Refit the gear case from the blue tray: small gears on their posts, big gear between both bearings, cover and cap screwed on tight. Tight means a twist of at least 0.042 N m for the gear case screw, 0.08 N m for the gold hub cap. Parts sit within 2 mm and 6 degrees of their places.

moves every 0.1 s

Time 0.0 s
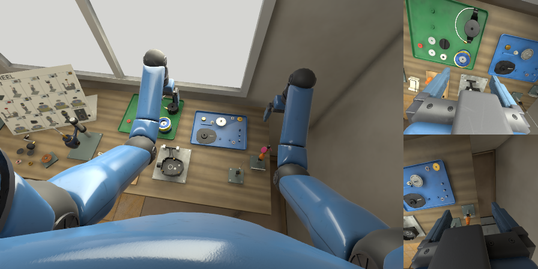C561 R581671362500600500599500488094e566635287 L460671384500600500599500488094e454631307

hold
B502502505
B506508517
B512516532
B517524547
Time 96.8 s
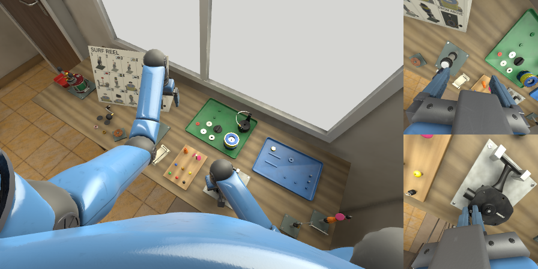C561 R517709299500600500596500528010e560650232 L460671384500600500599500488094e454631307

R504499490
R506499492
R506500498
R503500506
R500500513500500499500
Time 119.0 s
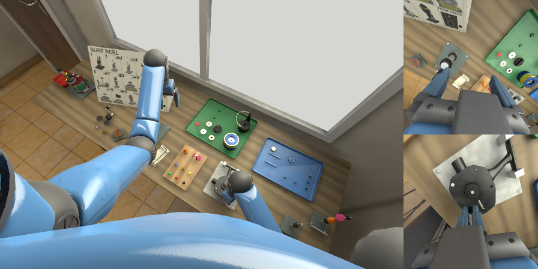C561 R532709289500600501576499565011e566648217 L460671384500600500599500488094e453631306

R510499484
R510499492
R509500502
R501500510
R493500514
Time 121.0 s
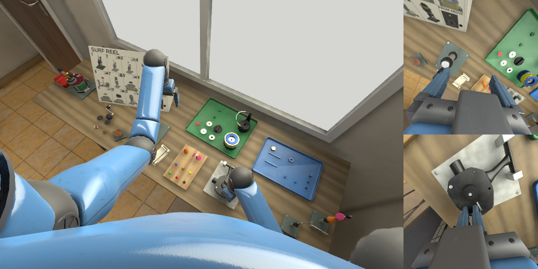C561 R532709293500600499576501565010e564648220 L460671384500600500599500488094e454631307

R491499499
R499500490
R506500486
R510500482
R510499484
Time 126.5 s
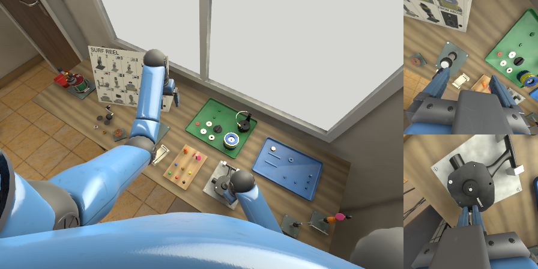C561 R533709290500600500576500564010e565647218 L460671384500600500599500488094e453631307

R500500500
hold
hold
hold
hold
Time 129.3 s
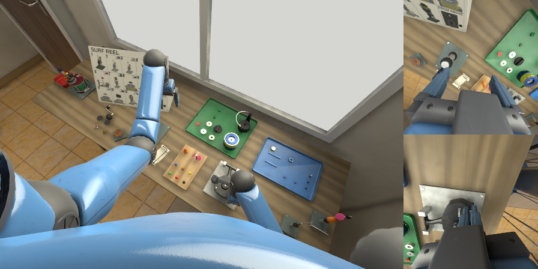C561 R533709290500600500478500403014e566647217 L460671384500600500599500488094e454631307

hold
R500497500
R500493500
R503488500500495500500
R509484502500486500500
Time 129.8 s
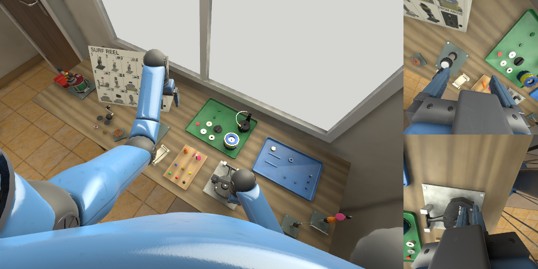C561 R534706290500600500481500402014e565647217 L460671384500600500599500488094e454631307

R520484505500477500505
R534488509500472500500
R543492512500469500500
R548496513500467500500
R550498513500465499497
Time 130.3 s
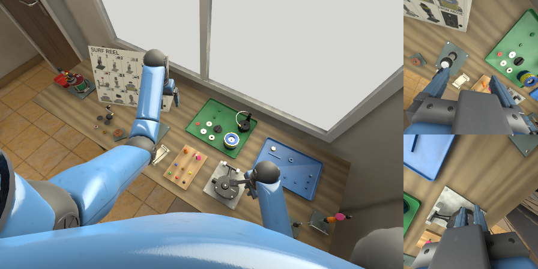C561 R552700296499600500533500406019e557648216 L460671384500600500599500488094e454631307

R549500513500464499500
R548500514500463499500
R549501513500462499500
R550501513500461499500
R552501514500460499500
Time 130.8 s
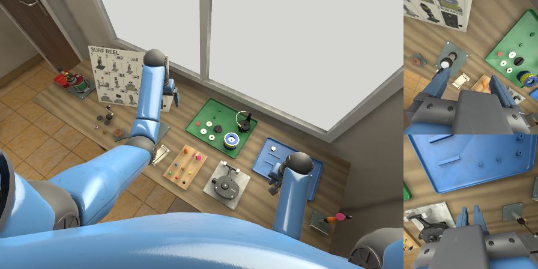C561 R579700303499600500587501451016e553650228 L460671384500600500599500488094e454631307

R555500515500459499500
R556501515500460499500
R556502515500461499500
R555504515500464499500
R554506516500467499500
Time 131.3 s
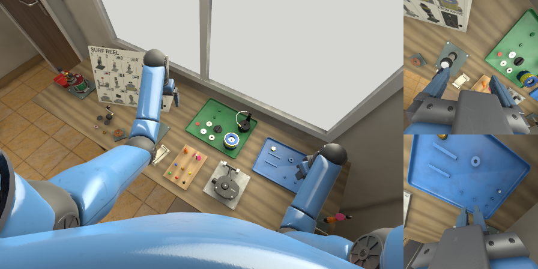C561 R609701311499600500597501522016e563650247 L460671384500600500599500488094e454631307

R548511514500471499500
R541516511500475499500
R527520508500484499500
R514520505
R506516502
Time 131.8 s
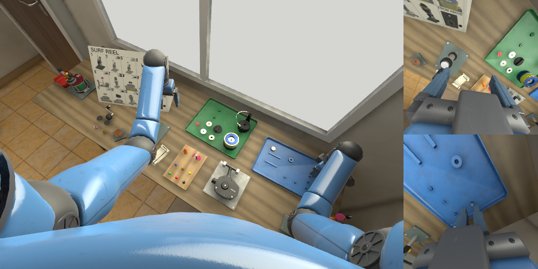C561 R627709316500600499583501556016e574646258 L460671384500600500599500488094e453631307

R502511500
R500505500501500500500
hold
hold
hold
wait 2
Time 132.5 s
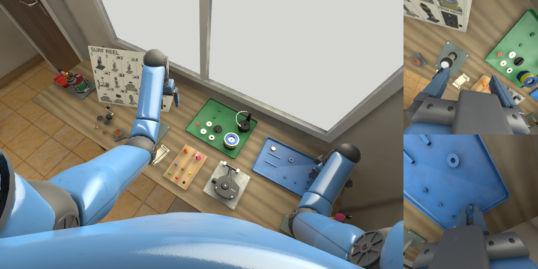C561 R628713317500600500583500556016e575646258 L460671384500600500599500488094e454631307

hold
R500503500
R500507500
R500508501
R500507501
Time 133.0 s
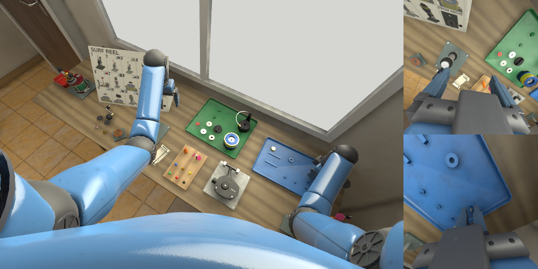C561 R628716317500600500583500556016e575646258 L460671384500600500599500488094e454631307

R500505500
R500503499
R500502499
hold
R500501500
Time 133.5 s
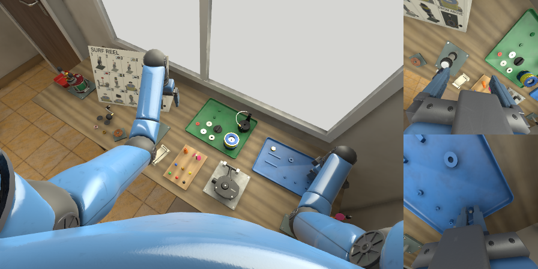C561 R628718317500600500583500556016e575646259 L460671384500600500599500488094e454631307

R500500500500500500484
hold
hold
hold
hold
R500500500
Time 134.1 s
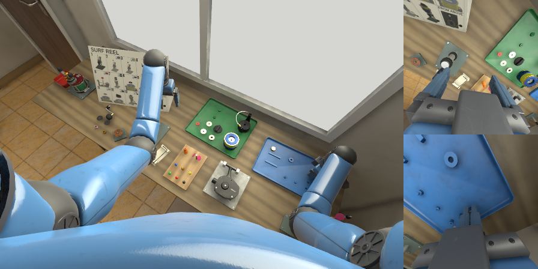C561 R628718317500600500583500556006e575646259 L460671384500600500599500488094e454631307

hold
hold
R500496500
R499490500500499500500
R498482500500490500500
R496475499500481500500
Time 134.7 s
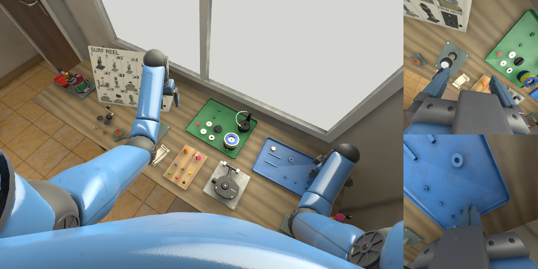C561 R628714317500600500579500561005e574646258 L460671384500600500599500488094e454631307

R485470498500474500500
R472469497500469500500
R459474497500465500500
R449481496499462500500
R443488495499460500500
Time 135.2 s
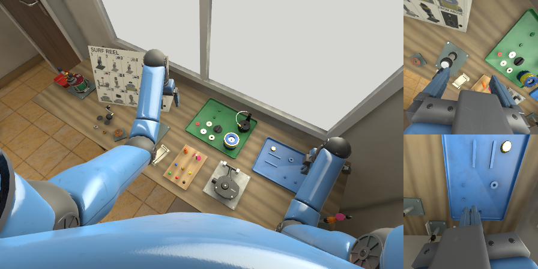C561 R608698315501600500522500597005e565649250 L460671384500600500599500488094e454631307

R442494495500458501500
R442497495500457501500
R442499495500456501500
R441499495500456501500
R441499495500457501500
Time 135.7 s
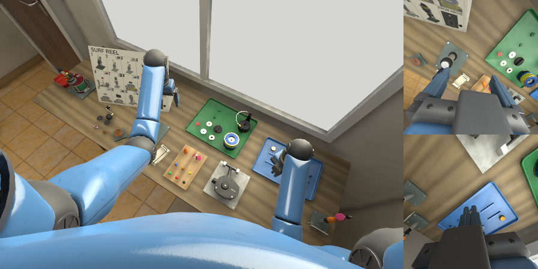C561 R576697312501600500443500582005e556650237 L460671384500600500599500488094e454631307

R441499495500459501500
R441499495500461501500
R442501495500464501500
R443503495500467501500
R449506495500471501500
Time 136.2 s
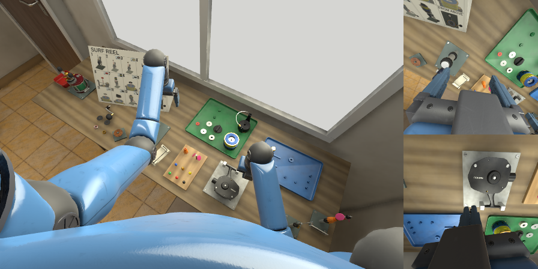C561 R544697309501600501404501527005e557650231 L460671384500600500599500488094e454631307

R457510496499476501500
R471515498500487501500
R485518499500496501500
R494515500
R498510500
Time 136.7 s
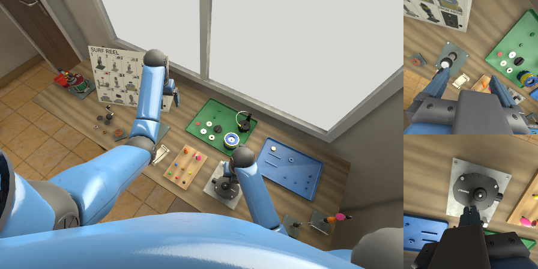C561 R534705308500600500401500511005e558650232 L460671384500600500599500488094e454631307

hold
hold
R500500500
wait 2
R500502500
R500504500
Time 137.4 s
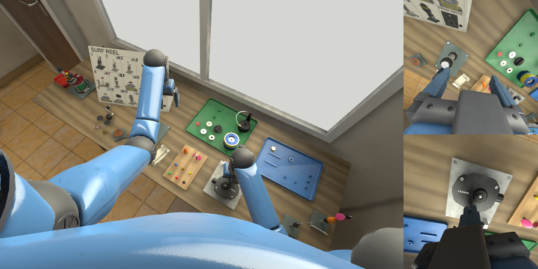C561 R534706308500600500401500511005e558650232 L460671384500600500599500488094e454631307

R500504500
R500503500
R500502500
R500502500
R500502500
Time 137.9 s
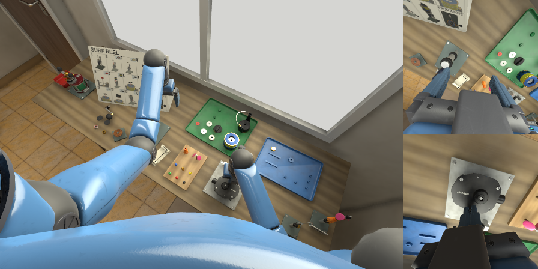C561 R534708308500600500401500511005e558650232 L460671384500600500599500488094e454631307

R500502500
hold
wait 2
R501501499
R501501500500498499500
R501501501500497499500
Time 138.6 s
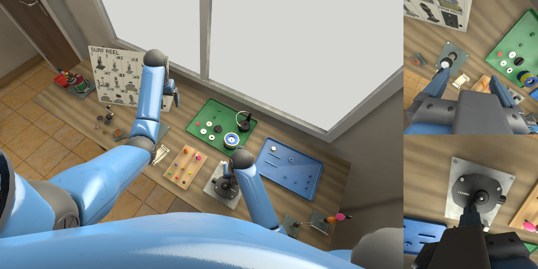C561 R534708308500600500400500509005e558650232 L460671384500600500599500488094e454631307

R500500501500499500500
R500499502500503500500
R499500501501504500500
R498500501501504500500
R499499501500501500500
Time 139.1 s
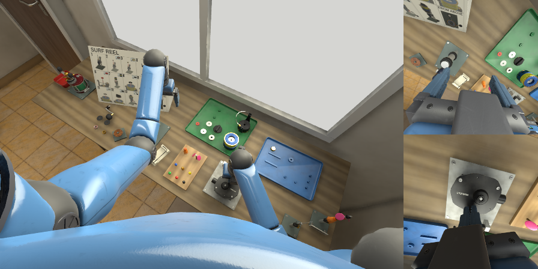C561 R533708308501600500401501513005e558650232 L460671384500600500599500488094e453631307

R499499500500497500500
R499499500501496500500
R500499499501496501500
R500499500500499501500
R500500501500502500500
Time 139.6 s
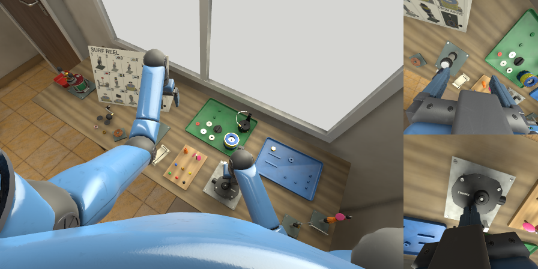C561 R534708308500600500400500509005e558650232 L460671384500600500599500488094e454631307

R500500501500502500500
R500500501500501500500
hold
hold
hold
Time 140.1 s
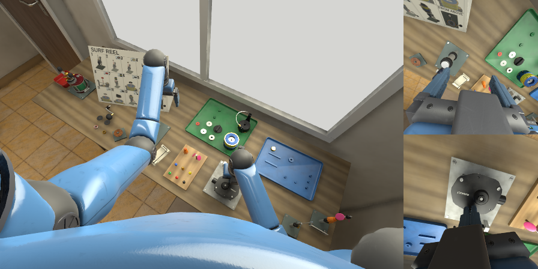C561 R534708308500600500401500510005e558650232 L460671384500600500599500488094e454631307

R500501500500504500500
R500501500500523500500
R500501500500543500500
R500501500500551500500
R500501500500553500500
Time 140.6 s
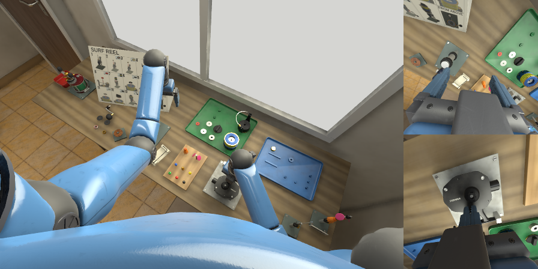C561 R534708308500600500426500567005e558650232 L460671384500600500599500488094e454631307

R500501500500554500500
R500501500500554500500
R500501500500554500500
R500501500500554500500
R500501500500554500500
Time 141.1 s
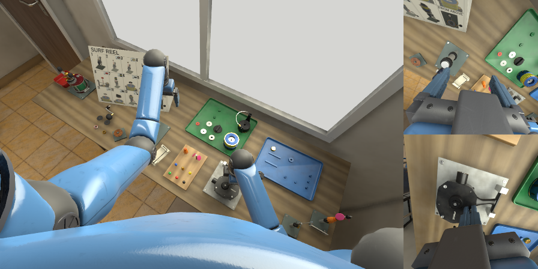C561 R534708308500600500519500598005e558650232 L460671384500600500599500488094e454631307

R500501500500554500500
R500501500500554500500
R500501500500550500500
R500501500500531500500
R500501500500511500500
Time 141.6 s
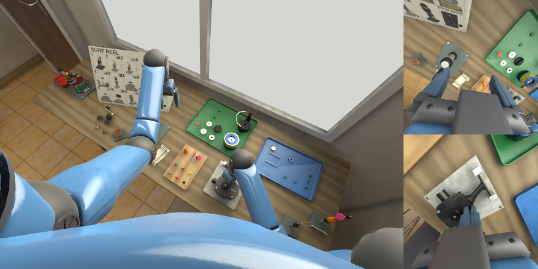C561 R534708308500600500583500557005e558650232 L460671384500600500599500488094e454631307

hold
hold
R500501500500500500510
R500501500500500500505
hold
hold
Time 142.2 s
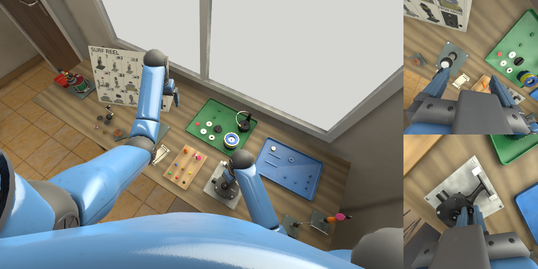C561 R534709308500600500583500556015e558650232 L460671384500600500599500488094e454631307

R500500499
R500500499
R500500499
R503501495
R506501491
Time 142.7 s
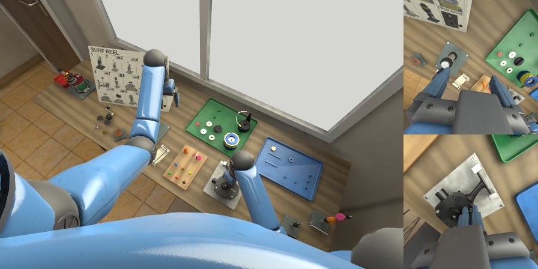C561 R534709307500600500583500556010e559650231 L460671384500600500599500488094e454631307

R508501494
R507500499
R501500507
R496500513
R493499517
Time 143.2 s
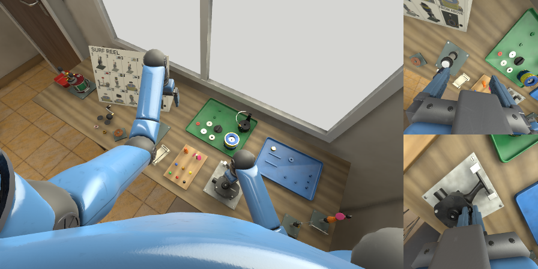C561 R535709309499600499583501556011e559650232 L460671384500600500599500488094e454631307

R492499517
R491500508
R491500499
R497500491
R505499486
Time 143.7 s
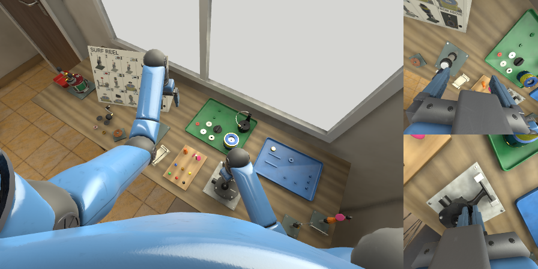C561 R531709309500600500583500556011e557650234 L460671384500600500599500488094e453631306

R508500481
R508500482
R509500491
R508500501
R502499510
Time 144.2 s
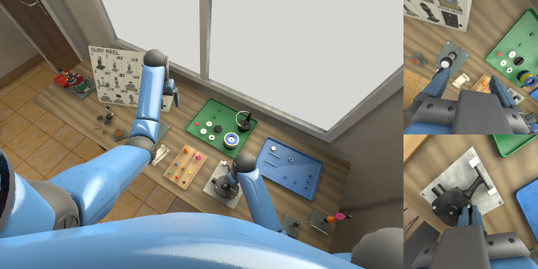C561 R536709306500600500583500556011e559650229 L460671384500600500599500488094e454631307

R495499514
R492500518
R492500516
R491500508
R491499499
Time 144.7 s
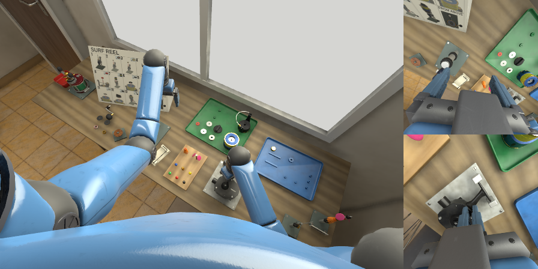C561 R531709311500600500583500556010e557650235 L460671384500600500599500488094e454631306

R497500490
R505500485
R509500480
R508499482
R509500491
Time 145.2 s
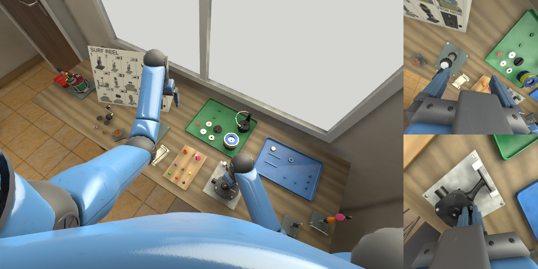C561 R535709305500600501583500556010e559650229 L460671384500600500599500488094e453631307

R509500501
R502500509
R495500514
R492499518
R492500517
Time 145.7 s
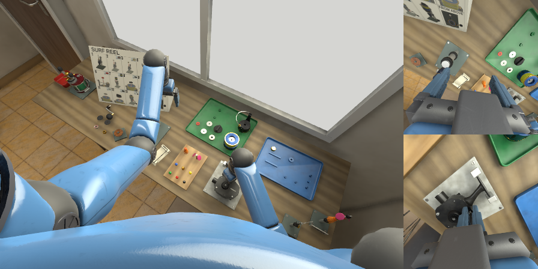C561 R534709310499600499583501556011e558650234 L460671384500600500599500488094e454631307

R491500508
R491499499
R497500490
R505500486
R508500481
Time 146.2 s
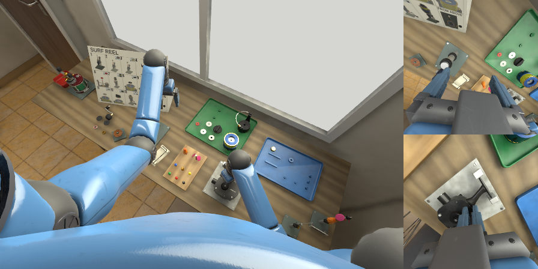C561 R532709307500600501583500556011e558650232 L460671384500600500599500488094e453631306

R508499483
R509500491
R509500500
R502499509
R495500514
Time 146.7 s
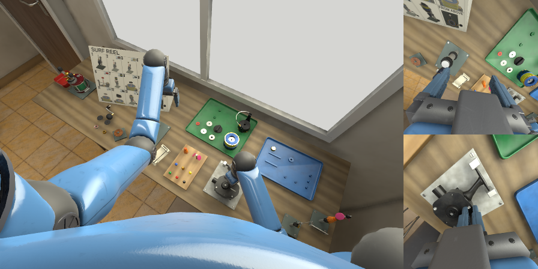C561 R536709308500600500583501556011e559650231 L460671384500600500599500488094e454631307

R492500518
R492500516
R491499508
R491499500
R494500496
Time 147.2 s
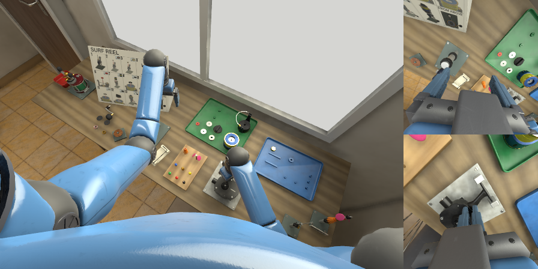C561 R531709311500600500583500556010e557650235 L460671384500600500599500488094e454631306

hold
hold
hold
R503500491
R508500485
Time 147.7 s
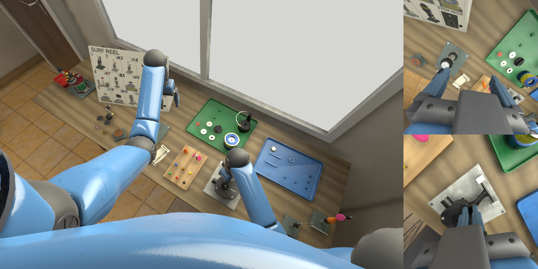C561 R531709310499600502583500556010e558650234 L460671384500600500599500488094e454631306

R512501480
R515501475
R516501479
R512500496
R503499508
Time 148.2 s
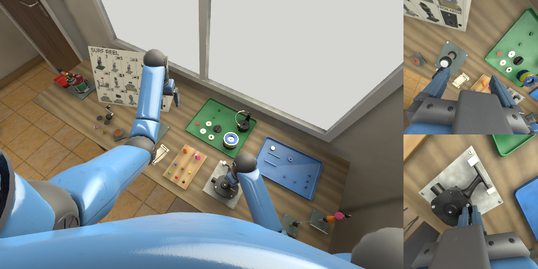C561 R536709307499600501583500556010e558650230 L460670385500600500599500488094e453631308

R493500515
R488500519
R485500524
R486501516
R489501502
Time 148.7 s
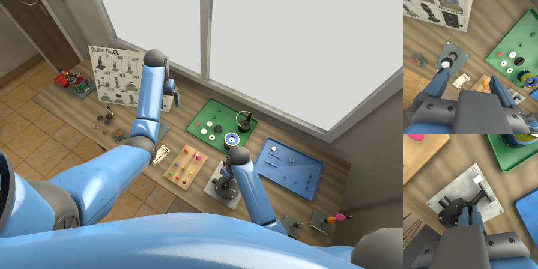C561 R532709311500600499583500556010e558650235 L460671384500600500599500488094e454631306

R498500490
R507499484
R511500480
R515500476
R519500478
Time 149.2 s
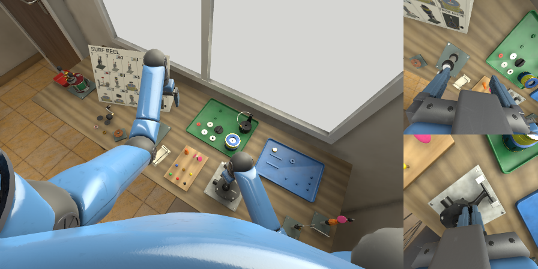C561 R533709308496600505582500557009e561650227 L461672383500600499599500488094e455631304

R522500482
R517501488
R501500506
R494500516
R491500519
